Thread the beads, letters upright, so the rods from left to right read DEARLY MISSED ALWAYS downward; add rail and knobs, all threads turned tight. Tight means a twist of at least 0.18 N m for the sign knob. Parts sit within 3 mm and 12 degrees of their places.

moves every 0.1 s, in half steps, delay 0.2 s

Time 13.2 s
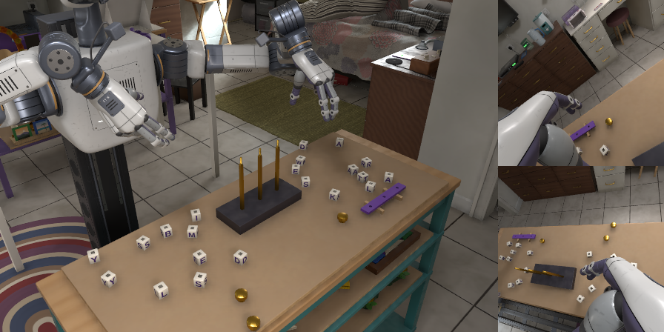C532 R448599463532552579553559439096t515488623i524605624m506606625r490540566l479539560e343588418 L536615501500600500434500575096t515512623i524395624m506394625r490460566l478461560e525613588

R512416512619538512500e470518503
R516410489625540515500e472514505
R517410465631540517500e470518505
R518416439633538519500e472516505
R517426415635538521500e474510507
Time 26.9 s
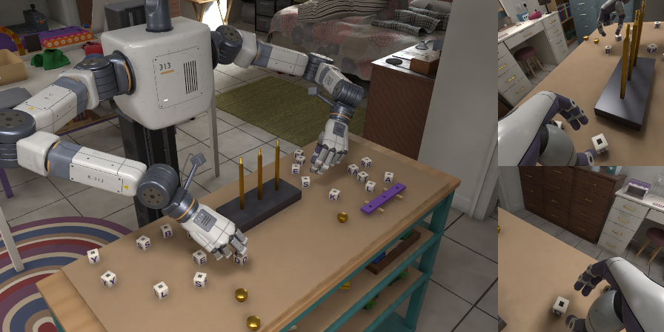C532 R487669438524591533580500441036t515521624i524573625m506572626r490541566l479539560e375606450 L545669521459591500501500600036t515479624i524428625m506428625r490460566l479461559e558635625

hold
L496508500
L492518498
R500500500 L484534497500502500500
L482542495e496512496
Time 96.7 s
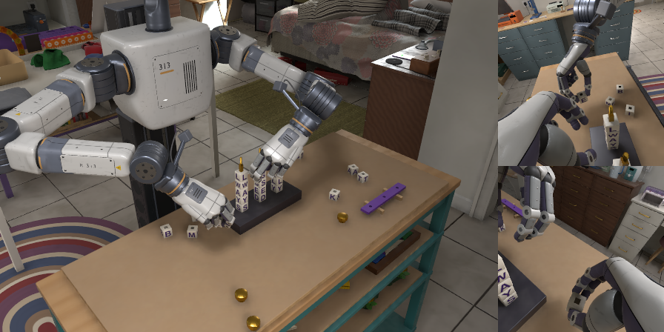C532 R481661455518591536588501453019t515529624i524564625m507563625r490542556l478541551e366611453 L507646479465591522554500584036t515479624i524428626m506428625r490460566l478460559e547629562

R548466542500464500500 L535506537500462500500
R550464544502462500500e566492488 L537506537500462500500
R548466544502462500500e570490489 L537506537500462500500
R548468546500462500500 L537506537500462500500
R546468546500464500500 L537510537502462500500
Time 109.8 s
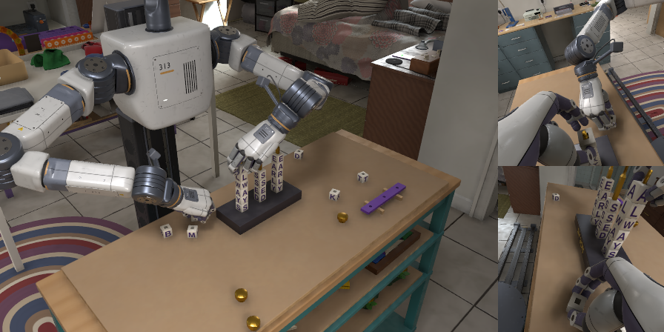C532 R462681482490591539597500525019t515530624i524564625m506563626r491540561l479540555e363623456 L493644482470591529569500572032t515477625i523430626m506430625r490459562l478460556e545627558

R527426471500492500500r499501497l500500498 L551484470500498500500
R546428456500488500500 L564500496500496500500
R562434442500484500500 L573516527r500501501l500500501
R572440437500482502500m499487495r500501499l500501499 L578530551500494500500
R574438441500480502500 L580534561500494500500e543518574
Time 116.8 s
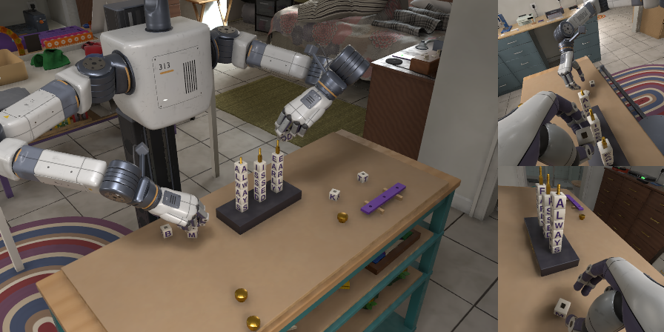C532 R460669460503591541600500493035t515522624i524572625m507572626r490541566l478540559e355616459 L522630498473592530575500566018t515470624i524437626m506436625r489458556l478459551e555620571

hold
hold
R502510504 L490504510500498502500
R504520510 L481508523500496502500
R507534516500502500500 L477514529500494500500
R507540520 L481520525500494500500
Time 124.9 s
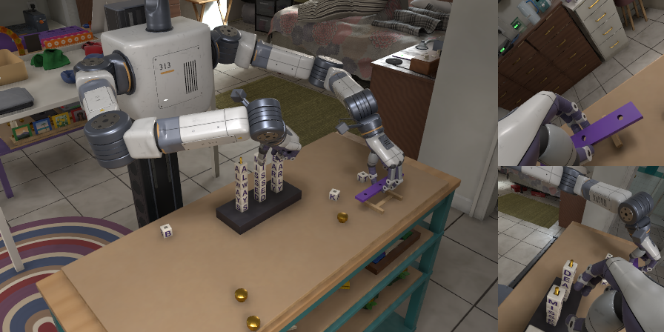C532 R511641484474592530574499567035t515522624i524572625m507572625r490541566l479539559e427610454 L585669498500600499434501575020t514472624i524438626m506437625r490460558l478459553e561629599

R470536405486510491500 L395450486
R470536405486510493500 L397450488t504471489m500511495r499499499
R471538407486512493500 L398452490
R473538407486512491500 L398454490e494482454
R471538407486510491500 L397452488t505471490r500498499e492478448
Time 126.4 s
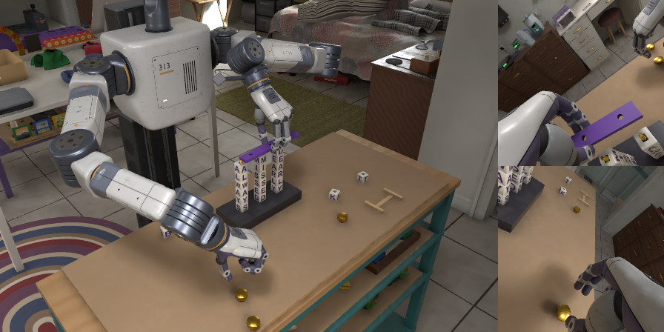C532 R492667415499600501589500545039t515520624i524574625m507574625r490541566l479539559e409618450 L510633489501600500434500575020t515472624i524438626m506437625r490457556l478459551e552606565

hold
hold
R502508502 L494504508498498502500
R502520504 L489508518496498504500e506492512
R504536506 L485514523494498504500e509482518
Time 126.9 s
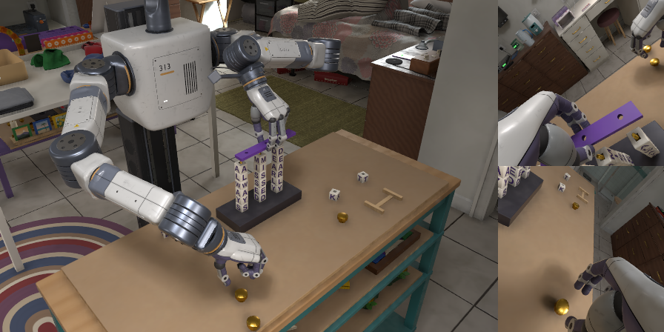C532 R492668414500600500590500545040t515520624i524574625m507574625r490541566l479539559e408619450 L508632489500600500434500575020t515472624i524438626m506437625r490457556l478459551e552602564

R504544504 L485516521494498504500
R502546504 L489520514
R502536500t500505500i500496500m500495500 L496518506
R502532500 L498520502
R500524502t500505500i500496500m500495500 L500518500
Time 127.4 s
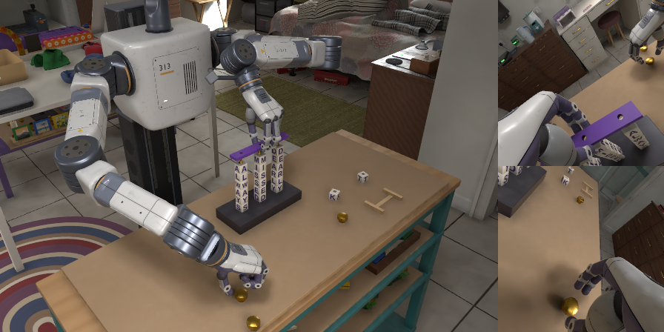C532 R493677414500600500590500545040t515520624i524574625m507574625r490541566l479539559e409622451 L505636493497600496432501574020t515472624i524438626m506437625r490457556l478459551e553601566

R500512502t500504500i500496500m500494500 L500516500
R500504500t500504500i500496500m500495500 L500514500t503478493i498513496m500508497
Rt500504500i500496500m500494500 Lt501492498i499504499m500503499
Rt500501500i500496500m500497500 Lt500501500i500499500m500499500
Rt500499500i500496501m500499500 Lt500503500i500497500m500497500
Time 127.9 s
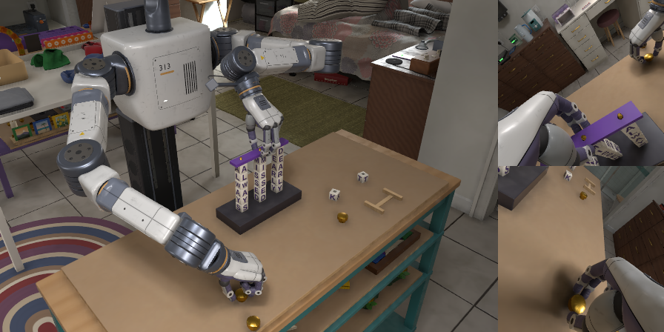C532 R493681415500600500589500545026t515526624i524568625m507566626r490541566l479539559e410625451 L505640494497600496432501574020t515473624i524438626m506437625r490457556l478459551e553604567

Ri500496500 Lt500505500i500495500m500495500
Ri500495500 Lt500507500i500490500m500491500r500502504l500500503
Ri500494500 Lt500504499i500492499m500494500r500501503l500501503
Rt500503500i500499500m500498499 Lt500501500i500496499r500502507l501502506
Rt501513497i499496498m499494497r500500498l500500499 Lr500501504l500501504
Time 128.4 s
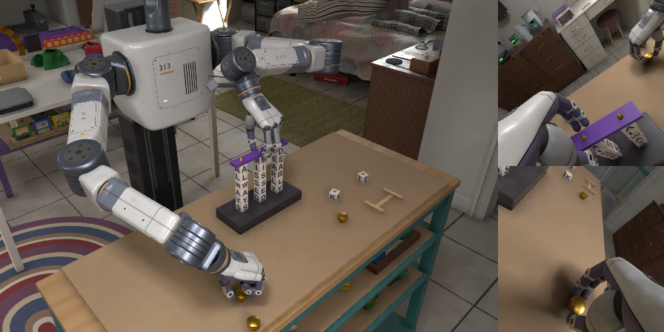C532 R493681415500600500589500545024t515525625i524562626m507565626r490541566l479539559e410625451 L505640494497600496432501574035t515479625i524429626m507429625r490458558l478459552e553604567

Rt502522494i498493497m499490496r500500497l500500497 Lr500500504l500500503
R500498500t502523493i498491496m499490496 Lr500500502l500500502
R500484500t502520494i498490497r500500497 L500488500r500500502
R500466504m500490496r500500497l501501498 L502474500
R501440520500496500500l501501498e480470493 L506458498500498500500r500500502l501500501
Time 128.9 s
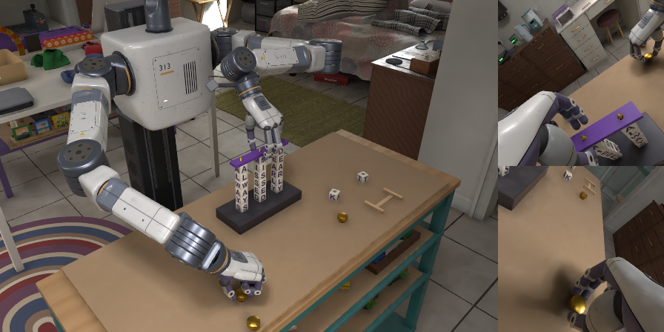C532 R493681415500600500589500545020t515528624i524561625m506563625r490541564l479539557e410625451 L505640494497600496432501574036t515479625i524427625m507428625r490459564l478460558e553604567

R502422542500490500500r500500497l501501498e470460491 L516458495500496500500r500501501
R500420566500486500500t502520494l500500498 L540478491500490500500r500501501
R501430588500482500500r500501497l500500498 L563506484500484500500r500501501l500501501
R504436596502480500500t502523493i498488496m500488496l500500498 L583528477502480498500
R504438598502480500500t503525491i498487495m499487495r500501497l500501498 L593538475502478498500
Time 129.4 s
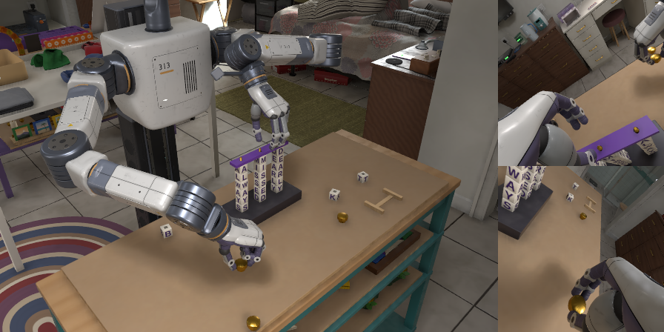C532 R493665425500600500586500551020t515528624i524561625m506563625r490541560l479540554e404618449 L510633492497600496429501570036t515479625i524427625m507428625r490460566l479460559e554600568

R502438598502480500500t503528490i498486495m499486495 L595546474502478498500e511516520
R504436598500480500500m499486494r500501498l500501499 L591552475502478500500
R504438596500482500500t503525491i497488495m500488494l500501499e502470498 L585556477502478500500
R504438596502480500500t503528490i497486495m500486494r500501499 L581564477502476498500
R502436598502480500500t503525492i497488496m500488495r500501499 L577572477500476498500
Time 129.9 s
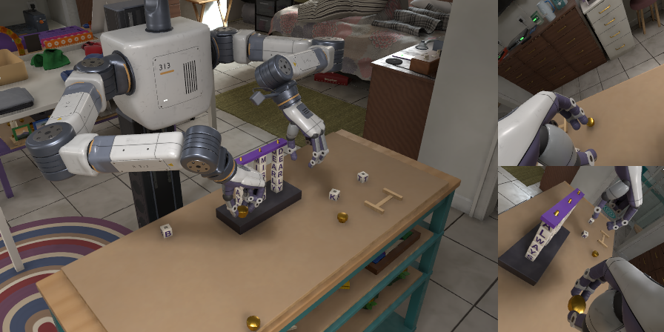C532 R493649450500600499576500565019t515528624i525561625m506563625r490542556l478542551e399613448 L534644486498600498417499555036t515479625i524427625m507428625r490460566l478461560e556604572

R502438596502480500500t502521493i498489496m500490496 L571574479500478498500
R504438594502482500500t502520494i498490497 L567574481502478498500
R503446586502482502500 L559566484502480498500t500502500i500498501m500498501
R502458564500488500500e524476503 L544550486500486498500
R500472544500492500500i498490496e512478502 L528532491500492498500i500499500m500498500
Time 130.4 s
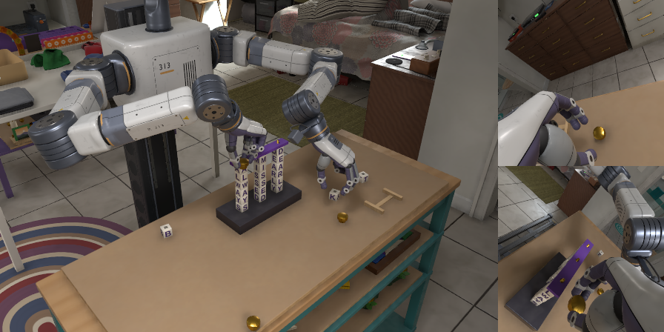C532 R494633475500600500564500577020t515528624i524561625m507563625r490543556l478542551e402606448 L553662481499600500407499537036t515479625i524427625m507428625r490460566l478461560e555613570

R499486520t503522493i498489496 L514514495
R500496506502498500500t503520494i498490496 L504504500500498500500
hold
hold
hold
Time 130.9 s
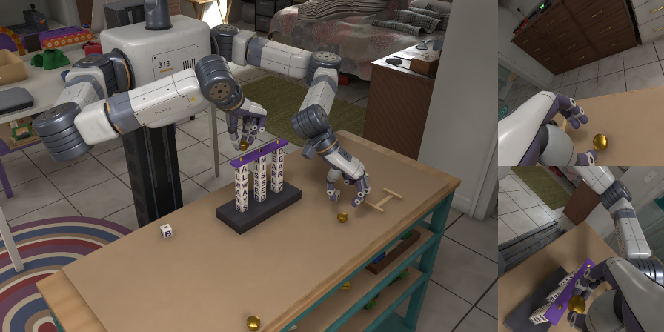C532 R494628482500600500559500580020t515527624i524561625m507563625r490543556l478542551e406602449 L558668479500600500405500532040t515481625i524426625m507425625r490460566l478461560e554616569

L498498500
hold
L498498500
hold
hold
hold
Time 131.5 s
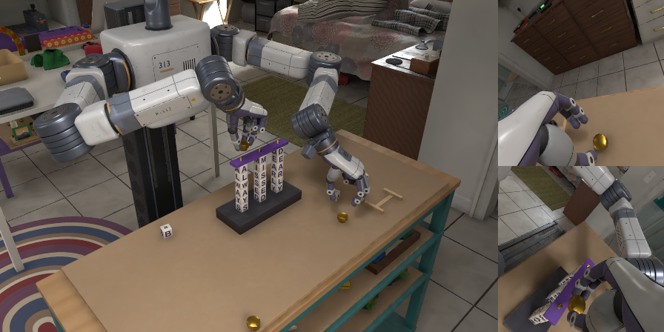C532 R494628482500600500559500580020t515527624i524561625m507563625r490543556l478542551e406602449 L558668479500600500405500532040t515481625i524426625m507425625r490460566l478461560e554616569

L500510500
L502522498
L502536498
L504546500
L502548500498500500500
L502538500t500494500i500504500m500505500
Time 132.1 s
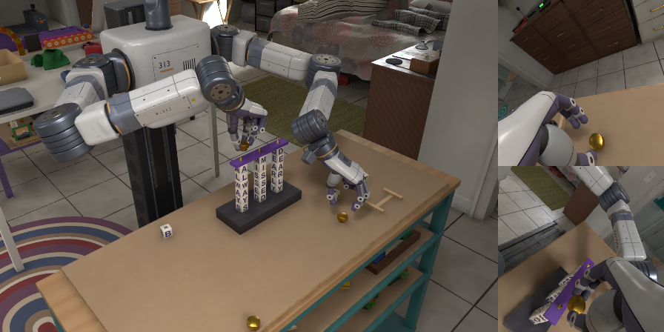C532 R494628482500600500559500580020t515527624i524561625m507563625r490543556l478542551e406602449 L558671479500600500405500532040t515481624i524426625m507425625r490460566l478461560e554618569

L500530500
L500524500i500504500m500505500
Lt500495500i500504500m500505500
L500504500t500496500i500504500m500505500
Lt500496500i500504500m500505500
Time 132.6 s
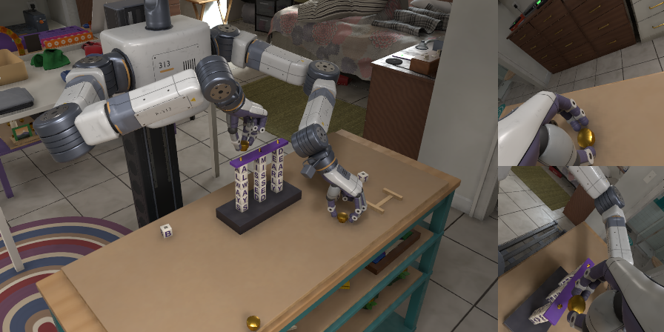C532 R494628482500600500559500580020t515527624i524561625m507563625r490543556l478542551e406602449 L559681479500600499405500532029t515475624i524430625m507431625r490460566l478461560e553623569

Lt500495500i500504500m500505500
Lt499500500i500504500m499500500
L500498500i500502500m500499500
L500486500t500491497i499503499m500504498r500500499l501499499
L500470500t502482495i499506498m500508497r500500497l501500497e504482500
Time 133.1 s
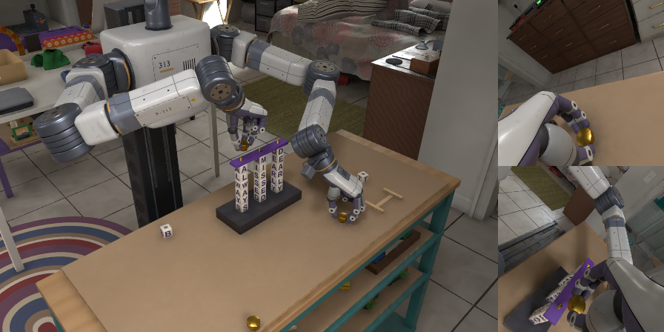C532 R494628482500600500559500580020t515527624i524561625m507563625r490543556l478542551e406602449 L559681479500600499405500532023t515473625i524435626m506435626r490460566l478461560e553624569

L496440504t502486497i499504499m500507498e508466502
L488418508t502486496i499506498m499507497r500500497l501500497e510456504
L479400515500502500500t502484496i499507498m499509497r500500497l501500497
L471400519502504500500i499508498r500500497
L467400521502506500500t502484495r500500497l500500498
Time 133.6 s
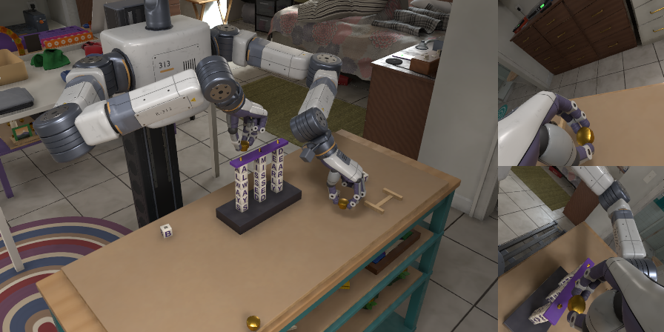C532 R494628482500600500559500580020t515527624i524561625m507563625r490543556l478542551e406602449 L557668480500600499405500532020t515470624i524435625m506435625r490460563l479461556e554618569

Re500502500 L465400523500506500500t502481494i498509497m500509496r500500497l500500498e506450508
L461404525500504500500t502479493i498510497m500510496l500499498e504450508
Rt501520494 L455408530500504500500r500499498l500499498e502454506
L443418538502506500500r500499498e502458508
L434434545502506500500l500499499e500440512
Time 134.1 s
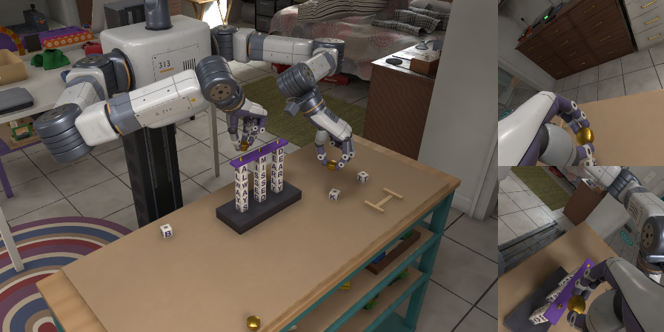C532 R494628482500600500559500580020t515527624i524561625m507563625r490543556l478542551e406603449 L548642486500600499407501536019t515470624i523435625m506436625r491460559l479460553e556606572

L422452551500506502500e497420516
L414470555500504502500r499499499l500499499e493414518
L414482557502504502500e487412517
L422492553502504500500e480418511
L441496540t502480493r500498499l500499500e482442505
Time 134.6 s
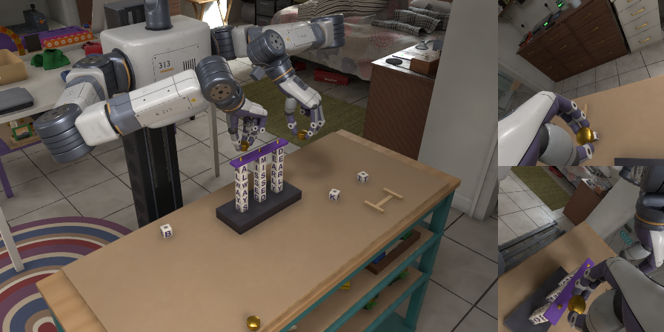C532 R494628482500600500559500580020t514527624i524561625m507563625r490543556l478542551e406603449 L529629499500600499409501540019t515470624i523435625m506436625r490459557l478459551e556589576

R500500500 L461498525e486462501
L480500511e494482500
Le498492500
hold
hold
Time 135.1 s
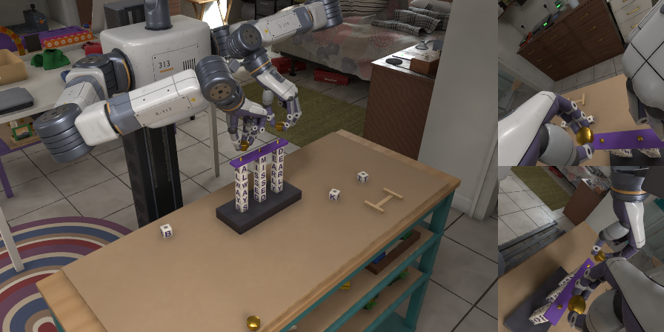C532 R494628482500600500559500580020t514527624i524561625m507563625r490543556l478542551e406603449 L517628506501600499409501542019t515470624i523435625m506436625r490457556l478458551e552575577

hold
hold
L502502500
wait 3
R496510504t503519494i498491497m499490496 L498510496500502500500
R494520506t503518495i499492497m499491496 L496518494
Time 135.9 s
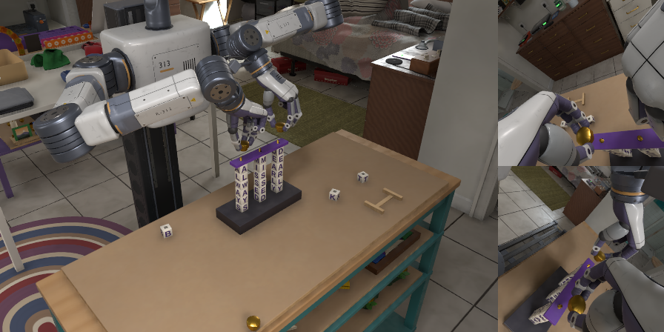C532 R494628482500600500559500580020t514527624i524561625m507563625r490543556l478542551e406603449 L518628506500600500409500542019t515470624i523435625m506436625r490457556l478458551e552575577

R492528508t503517495 L494526492
R494526506498500500500 L496526492502500502500
R494524504t501516496i498492498m500492497 L498524496
R498518502 L500518498500500500500
R500514502 L500514500
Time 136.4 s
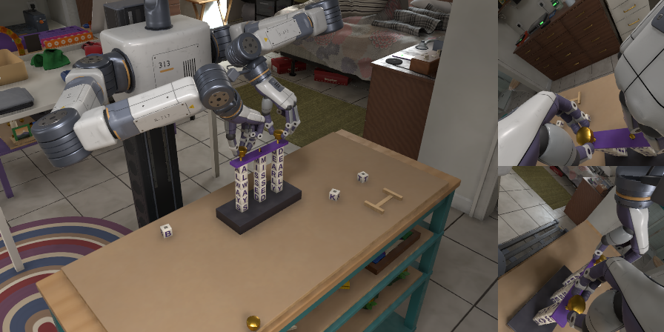C532 R493633484500600500559500580020t515527624i524561625m506563625r490543556l478542551e404605449 L517633505499600501410499543019t515470624i523435625m506436625r490457556l478458551e552578575

R500512502 L500512500t500483495i499509497m500508497
R502508500502506500500t501518495 L500510500500506500500t501481494i499510497m500509497
R502508500502512500500t502520494i499492497m500491496 L502506500500512500500t501479493m500509497
R502508500500514500500t502522493i498491497 L502506500500514500500
R502508500500520502500t503523493m499490496e486494499 L502506500500520500500
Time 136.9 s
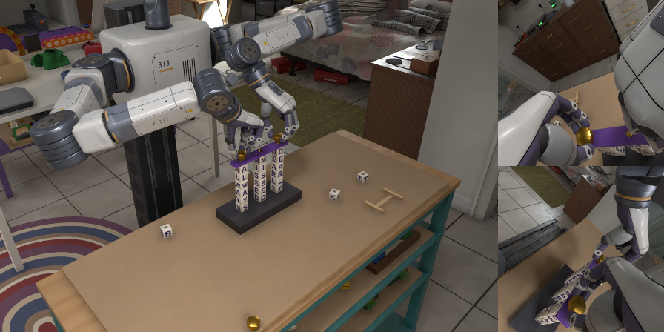C532 R493635484500600500562500579020t515526624i524560625m506562625r490543556l478542551e403606449 L516635505500600500411500545019t515470624i524436625m506436625r490457556l478458551e553579574

R502508500500550502500e464482497 L502506500502552502500
R502508498500584502500e454470500 L502506500502584502500
R502508500500600500500 L502506500500600502500e533534589
R500508498500600500500 L502506500500600500500
R500506498500598500500e496480500 L502506498500600500500
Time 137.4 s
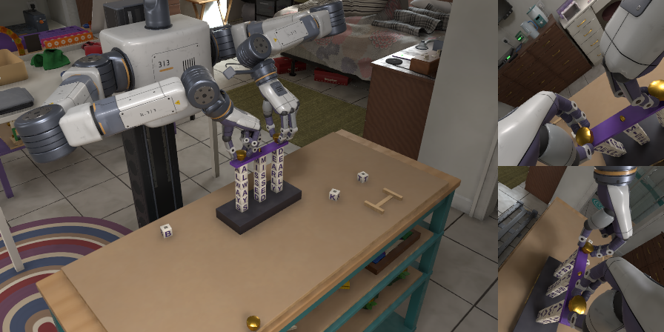C532 R493635484500600499589501545019t514527624i523560625m505562625r490543556l478542551e397602448 L516635505500600500438500579019t515470624i524436625m506436625r490457556l478458551e557582583

R500506498502596500500e524496501 L500504498500596502500
R500504498502594500500 L500504498500594502500
R498504498500594500500 L500502498500594502500
R498502500500594502500t504521493i499489496 L500502498500594500500
R498502500500598502500e587458517 L500500498500598500500e503558472
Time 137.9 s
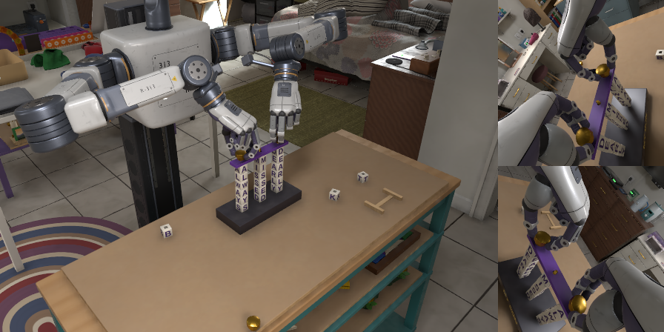C532 R493635484500600500593500463019t514528624i523561625m505563625r490543556l478542551e398597449 L516635505500600501519499598019t515470624i524436625m506436625r490457556l478458551e562591599

R498500500500602502500e595452526 L498500500500602502500
R498500500498576500500e569458523 L498498500498578504500
R498500502498538500500 L498498500498540502500
R496498502
Rt504518495i497490497m500490496
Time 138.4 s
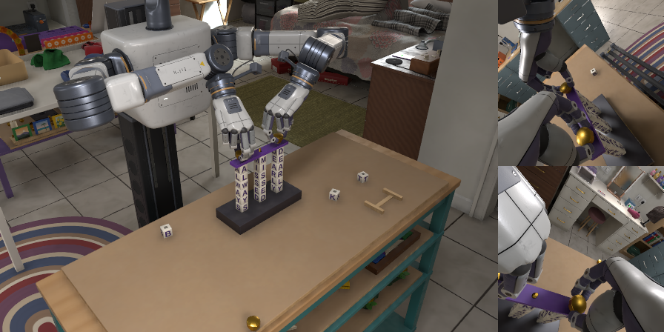C532 R493635483500600500543500410019t514528624i524561625m505563625r490543556l478542551e416588453 L517635505500600500581500559019t515470624i524436625m506436625r490457556l478458551e563602593

Rt503520494i497488496m500488495
R498498502t503520494
R498496502 L498496500
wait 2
R498498502500512500500t502514496i499492497m500492497e508478508 L498496500500512500500t501486496i499506498m500506498
R498498502500514500500t500503499i500498499m500498499e510468512 L498498500500514500500t500497499i500502499m500501499
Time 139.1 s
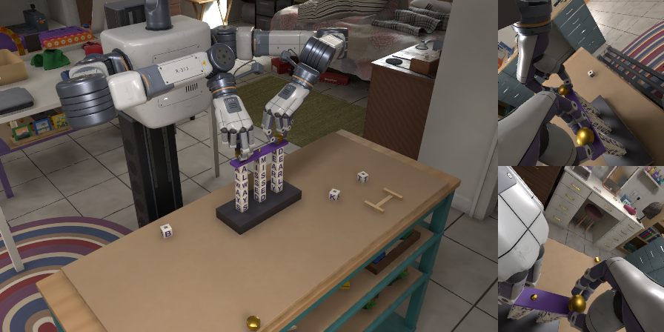C532 R493635483500600500541500409019t515528624i524562625m506563625r490543556l478542551e418587453 L517635505500600500582500557019t515470624i524436625m506436625r490457556l478458551e563602592

R498500502500474500500t500498500i500502500m500501500 L498500500500474498500t500501500i500498500m500498500
R498502502500424500500t500496500i499504500m500503500 L498500500500424498500t499503500i500496500m500496500e506466548
R496500502500402500500t501494500i500509500m500507500r500500501l500500501 L498500500500400500500t500506500i500494500m500494500r500500501l500500501
R498500502500402500500i500509500m500507500r500498504l500498503 L498500500500402500500t500506500i500494500m500495500r500502504l501502503
R502500500500404500500t500498500i500507500r500497505l501498505 L500500500500404502500i500497500r500501503l501503504e495454514
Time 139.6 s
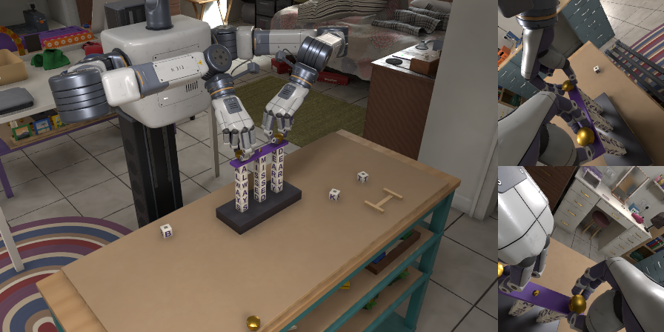C532 R493635484500600500557500418024t515526624i524564625m506565626r490543556l478542551e412585453 L517635504501600500570499572024t515473624i524433625m506434625r490457556l478458551e563600595

R502502498502406500500i500502500m501501500r500498506l501498506 L502500500500406502500t500501500r500502506l500501504e492448500
R500500498502406498500t500501500i500499500 L500500500500406500500r500501505l500501502
R498500500502404498500i500498500r500500502 L498500500500404500500t500499500r500500504l500500502e482452457
R500500498500404500500r500500502l500500502 L500500498500404500500r500500502
R502500498500402500500r500500502e520552495 L502500498500400500500r500500502l500500502
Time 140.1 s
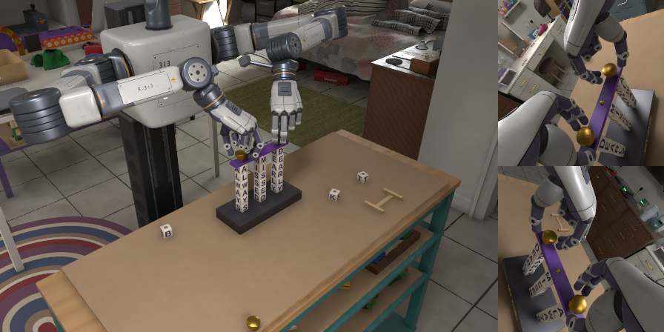C532 R493635484499600500599501490035t515522624i524572625m506571626r490540562l479540557e395594449 L517635505500600501492499600034t515478624i524429625m506429625r490460562l478460556e562588598

R502500500500398500500e546568496 L502500498500396500500
R500502500502406500500t500504500i500495500m500495500r500500502l500499501 L502500500500406500500t500495500i500504500m501505500r500500502l501501503
R500500500502432498500 L500500500502434500500
R500500500500462498500i500494500m500494500 L500500502502462500500t500495500
R500500502498484500500t500499500i500494500m500494500 L500500502t501500500i500504500m500505500
